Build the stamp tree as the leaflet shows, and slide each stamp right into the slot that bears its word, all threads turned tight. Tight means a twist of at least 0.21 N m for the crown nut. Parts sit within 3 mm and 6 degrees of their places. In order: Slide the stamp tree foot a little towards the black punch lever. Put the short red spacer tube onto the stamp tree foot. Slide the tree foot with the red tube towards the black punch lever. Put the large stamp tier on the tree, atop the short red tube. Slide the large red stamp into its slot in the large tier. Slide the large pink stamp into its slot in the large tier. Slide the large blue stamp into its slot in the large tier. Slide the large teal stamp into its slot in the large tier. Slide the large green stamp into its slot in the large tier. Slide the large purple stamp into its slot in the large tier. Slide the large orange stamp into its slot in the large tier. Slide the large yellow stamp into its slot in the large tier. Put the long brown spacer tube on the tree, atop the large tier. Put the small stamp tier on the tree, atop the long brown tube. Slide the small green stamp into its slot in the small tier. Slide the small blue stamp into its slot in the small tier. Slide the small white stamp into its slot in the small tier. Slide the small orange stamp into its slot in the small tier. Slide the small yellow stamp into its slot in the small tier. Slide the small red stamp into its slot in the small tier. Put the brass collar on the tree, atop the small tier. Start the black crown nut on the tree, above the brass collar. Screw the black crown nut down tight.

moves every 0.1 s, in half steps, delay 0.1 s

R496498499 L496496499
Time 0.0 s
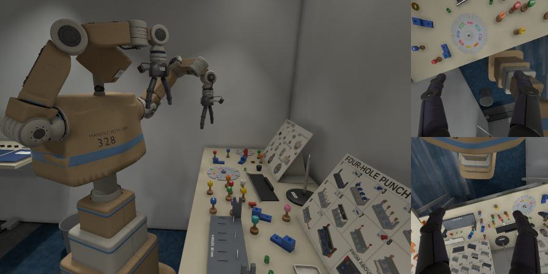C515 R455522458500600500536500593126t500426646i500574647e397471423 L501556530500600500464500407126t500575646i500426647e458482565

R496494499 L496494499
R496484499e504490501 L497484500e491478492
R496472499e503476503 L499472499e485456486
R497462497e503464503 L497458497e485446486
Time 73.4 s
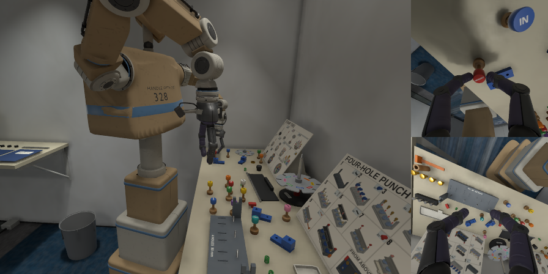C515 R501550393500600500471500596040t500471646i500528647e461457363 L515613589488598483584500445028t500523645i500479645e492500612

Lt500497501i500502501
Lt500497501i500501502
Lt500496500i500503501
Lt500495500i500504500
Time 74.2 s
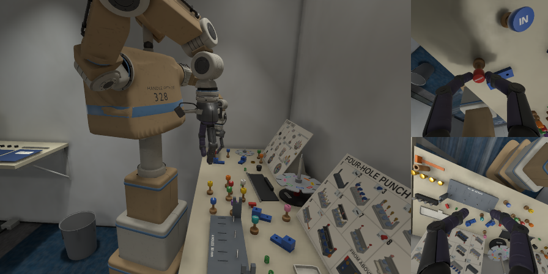C515 R501550393501600500471500596040t500471646i500528647e461457363 L515613589488598483584500445020t500518646i500481647e492500612

L497494500t500488495i500520492
L499484499t500487495
L497472497
L496450499499500499500
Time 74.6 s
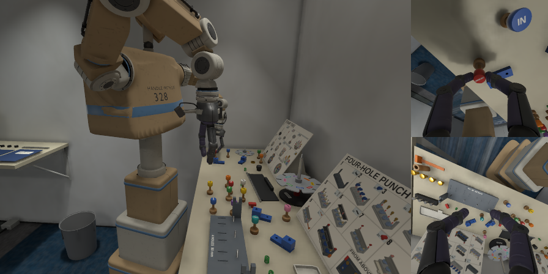C515 R501550393500600500471500596040t500471646i500528647e461457363 L515611589488598483584500445018t500518646i500483646e491499612

L497428500
L497418500500500500500
L499422499
L499440499
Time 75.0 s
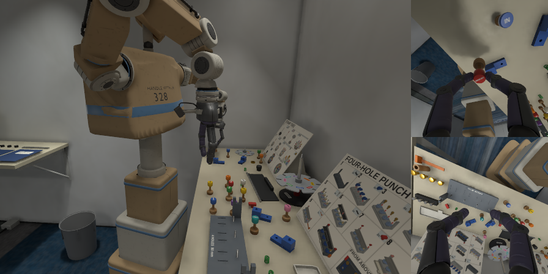C515 R500550393501600500471500596040t500471646i500528647e461457363 L515597589489598482584499445018t500518646i500483646e483495615

L499462499e490502502
L497480497
hold
hold
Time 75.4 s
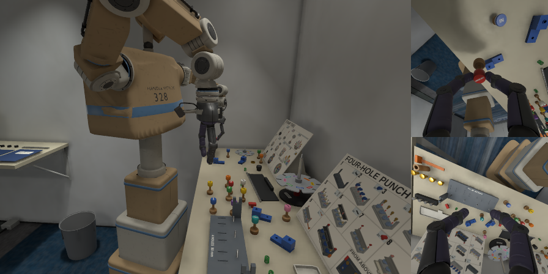C515 R501550393500600500471500596040t500471646i500528647e461457363 L515590589489598482584500445018t500518646i500483646e479494616

hold
B500500497
B499498485
L499496499 B498496468
B497494453
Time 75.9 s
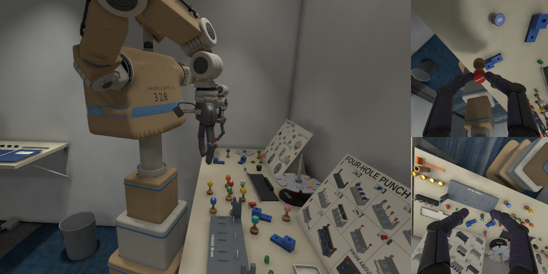C515 R498550391500600500474500597040t500471646i500528647e455457361 L518591587488598483582500443018t500518646i500483646e485494613

B496492441
B495491433
B495491430
B496492433
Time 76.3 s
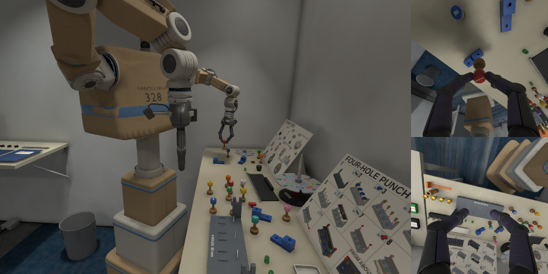C515 R481550381500600500489500599040t500471646i500528647e436457358 L531590571486598485573500431018t500518646i500483646e500494604

B496492439
B497493452
B498495465
B499498482
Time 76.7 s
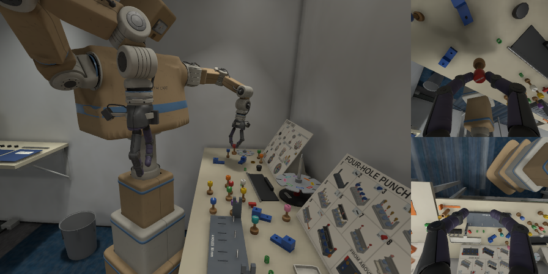C515 R461550372501600500506500600040t500471646i500528647e413457358 L543590551483598487559500420018t500518646i500483646e518494589

B500500488
B502500480
B504499464
B506499450
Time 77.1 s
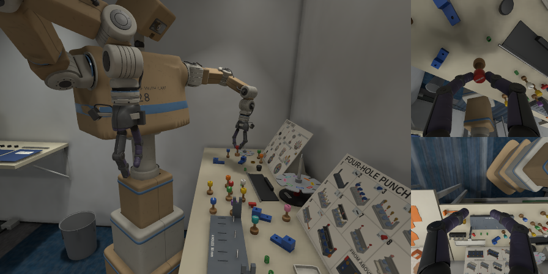C515 R453550371500600499513501599040t500471646i500528647e403457359 L548591543482598488554500416018t500518646i500483646e528494579

B507499440
B508499432
B508499430
B507499432
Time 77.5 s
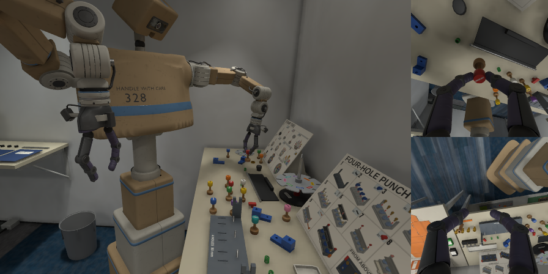C515 R438551366500600500529500596040t500471646i500528647e388457362 L558590521481598492540500408018t500518646i500483646e543494564

B506499442
B505500455
B504500469
B502500485
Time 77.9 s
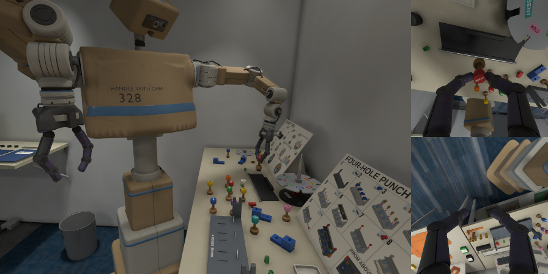C515 R421550364500600500544500590040t500471646i500528647e371457369 L566590497480598495524500403018t500518646i500483646e558494541

hold
hold
hold
hold
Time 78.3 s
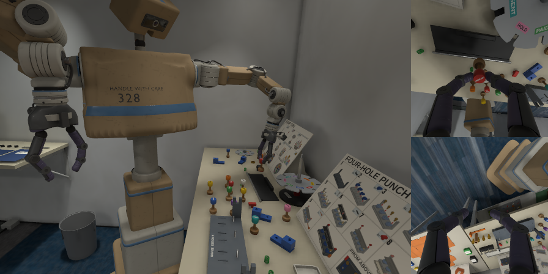C515 R419550364500600499547500588040t500471646i500528647e369457370 L567590493479598496521500402018t500518646i500483646e561494538

hold
hold
hold
hold
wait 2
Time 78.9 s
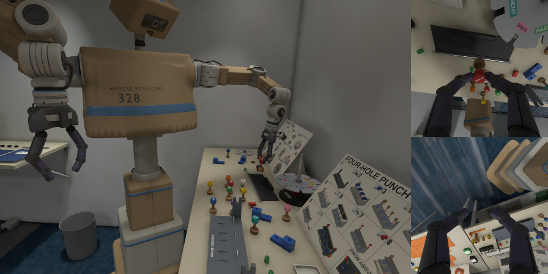C515 R419550364500600500547500588040t500471646i500528647e369457370 L567590493480598495521500402018t500518646i500483646e561494538

L501490490500492500500
L507482474500482500500
L519480444500466500500
L528482417500448500500
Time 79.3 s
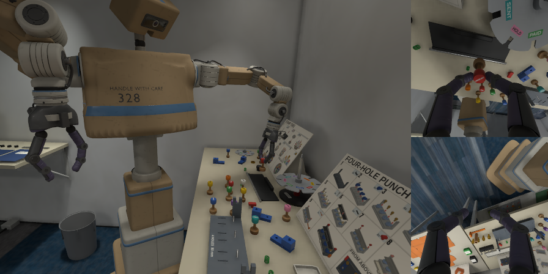C515 R419550364500600499547500588040t500471646i500528647e369457370 L569588489480598494530500405018t500518646i500483646e561495537

L538484394500434500500
L546486388500426500500
L561488396500420500500
L577486405500418497500
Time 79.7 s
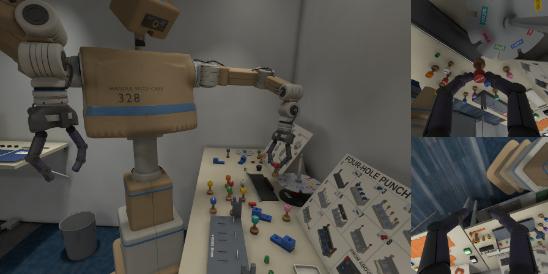C515 R419550364500600500547500588040t500471646i500528647e369457370 L580586464486598484577501436018t500518646i500483646e569497521

L594486421500418497500
L605490439499420499500
L614502453499422499500
L613520463500426497500e509514402
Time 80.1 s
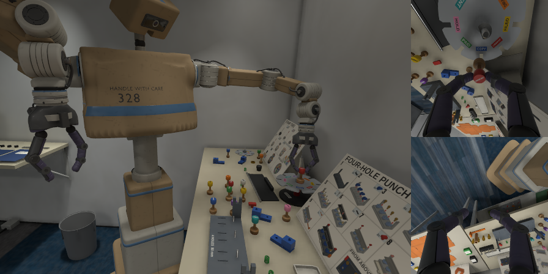C515 R419550364500600499547500588040t500471646i500528647e369457370 L599585451495598479598501482018t500518646i500483646e572498509

L588548475501444496500
L563568485501462496500
L532562494501480496500
L513540501501492496500
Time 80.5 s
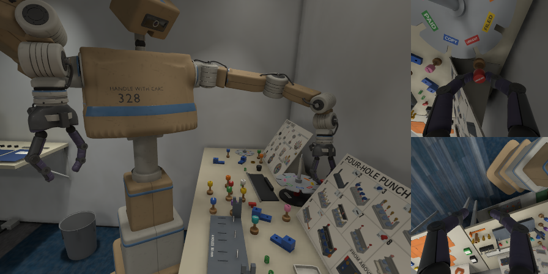C515 R419550364500600499547500588040t500471646i500528647e369457371 L616596445502598480598502518018t500518646i500483646e572504489

L502518504
L496506504
L497500503
L497498503499498499500
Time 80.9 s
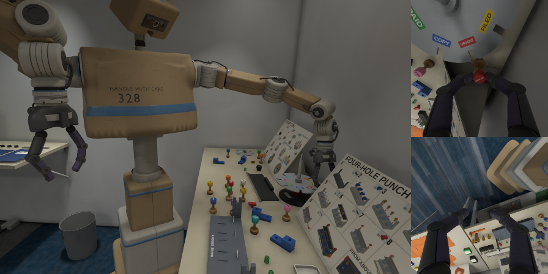C515 R419550364500600499547500588040t500471646i500528647e369457371 L618600445504598480598500520018t500518646i500483646e571508485

hold
hold
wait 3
L494496500
L493496499
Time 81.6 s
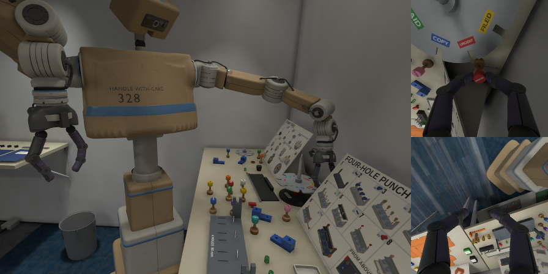C515 R419550364500600500547500588040t500471646i500528647e369457371 L618600445504598479598500521018t500518646i500483646e571508485

hold
hold
hold
L485502516
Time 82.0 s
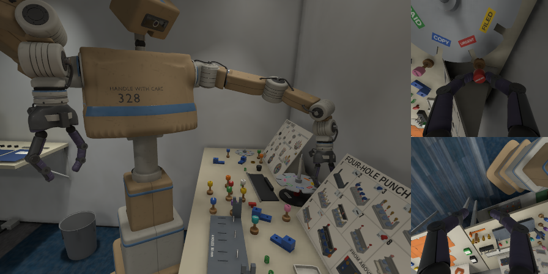C515 R419550364500600500547500588040t500471646i500528647e369457371 L617600445504598479598500521018t500518646i500483646e571508486

L477508531
L476506535
L477502534
L481500529
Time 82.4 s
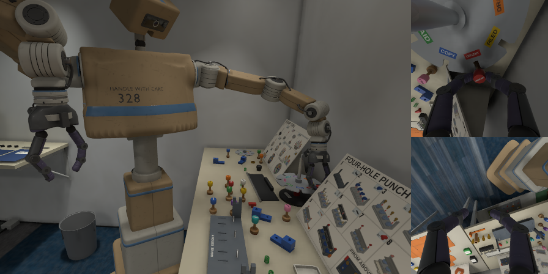C515 R419550364500600499547500588040t500471646i500528647e369457371 L614602450505598479598500521018t500518646i500483646e572508494

L484502523
L491500513
L495498506
hold
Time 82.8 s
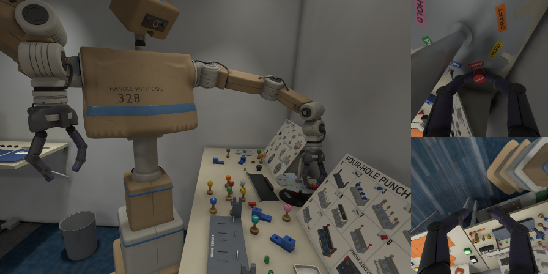C515 R419550364500600500547500588040t500471646i500528647e369457370 L612603454505598479598500521018t500518646i500483646e572507500

hold
hold
hold
L499498501
hold
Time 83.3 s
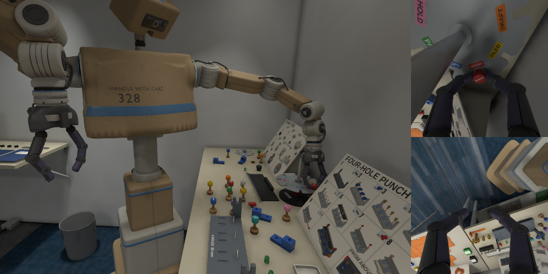C515 R419550364500600500547500588040t500471646i500528647e369457370 L612603454504598479598500521018t500518646i500483646e572507500

hold
hold
Lt500493497i500509497
Lt500499500i500501500
Lt500502500i500498500
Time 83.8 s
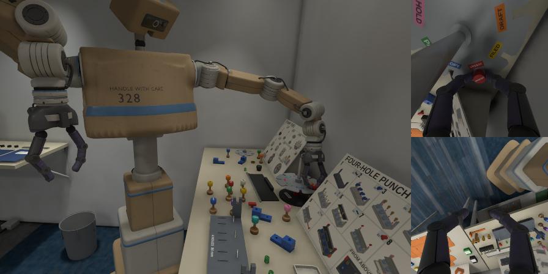C515 R419550364500600500547500588040t500471646i500528647e369457370 L612603454504598479598500521019t500518646i500482646e572507500

L497492500t500504500i500496500
L496482502t500509500i500492500
L493468499t500508500i500492500
L478446488504502501500i500495500
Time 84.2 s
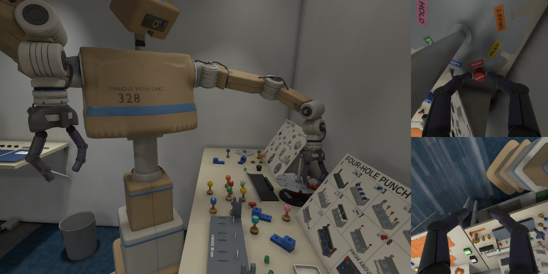C515 R419550364500600500547500588040t500471646i500528647e369457370 L612601454504598479598500521031t500525646i500477647e572507501

L459434473507502501500
L432456453511500502500
L410490436514500505500
L399520426517502505500
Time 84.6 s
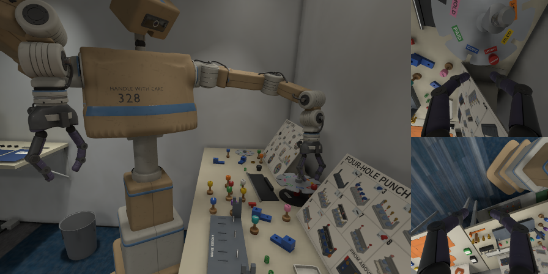C515 R419550364500600499547500588040t500471646i500528647e369457370 L602592447503599485598500521038t500528646i500473647e572502501

L401536431517502505500
L408540437516500504500e485524410
L420536448513500504500e481522414
L445528466509502502500
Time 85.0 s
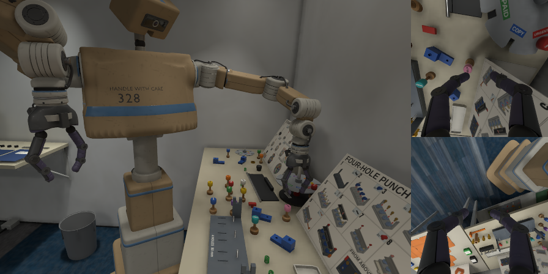C515 R419550364500600500547500588040t500471646i500528647e369457370 L583600433501600497598500520038t500528646i500473647e571507485

L470520483504502501500
L487510493
L493502499
L494498500500500500500
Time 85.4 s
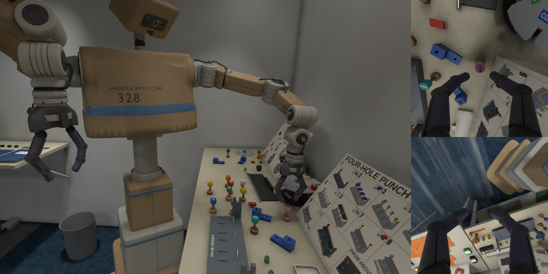C515 R419550364500600499547500588040t500471646i500528647e369457370 L577604430500600500598500519038t500528646i500473647e568510477

hold
hold
L499496501
hold
hold
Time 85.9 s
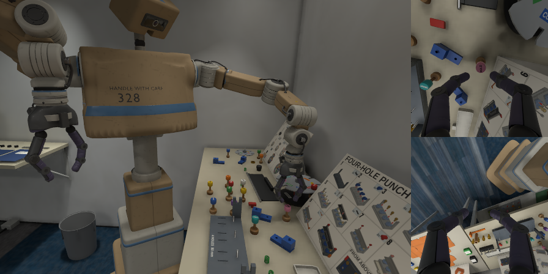C515 R419550364500600500547500588040t500471646i500528647e369457370 L577604429500600500598500519038t500528646i500473647e568510477

L500516506
L502534510501498499500
L500538508
L500530503
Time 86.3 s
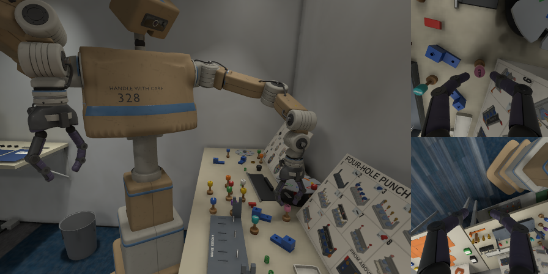C515 R419550364500600500547500588040t500471646i500528647e369457370 L578610431500600501598500520038t500528646i500473647e567513475

L499518501499500499500
L499506501
hold
hold
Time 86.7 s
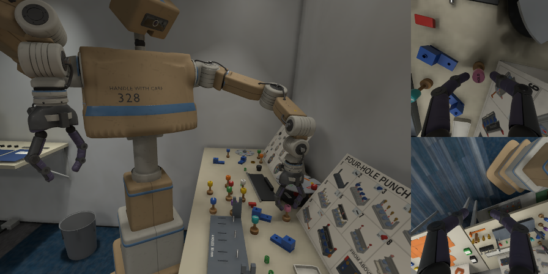C515 R419550364500600500547500588040t500471646i500528647e369457370 L578613431500600500598500520038t500528646i500473647e567515475

hold
Lt500495500i500505500
hold
Lt500495500i500505500
Lt500495500i500505500
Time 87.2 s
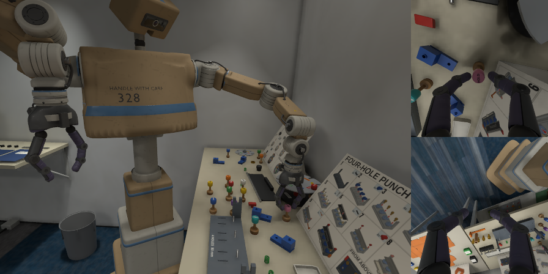C515 R419550364500600500547500588040t500471646i500528647e369457370 L578613431500600500598500520030t500524646i500477647e567515475

Lt500495500i500505500
Lt500495500i500505500
Lt500495500i500505500
Lt500497499i500505498
